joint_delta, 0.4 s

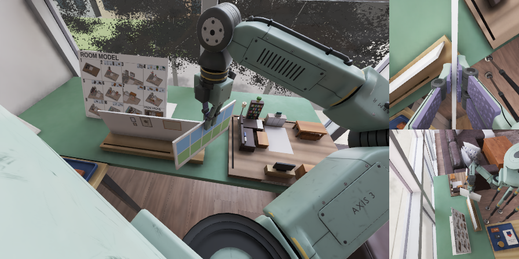R joints 32 106 -60 121 121 -105 -70, 515 191 190, -2 1 -100, -21 -98 0, 5. Torso joints 566. Base. Head 34 48. Camera 222 44 514, 55 37 -74, 56 -83 0

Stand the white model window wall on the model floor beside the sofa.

R554510443389451487064495 E499500
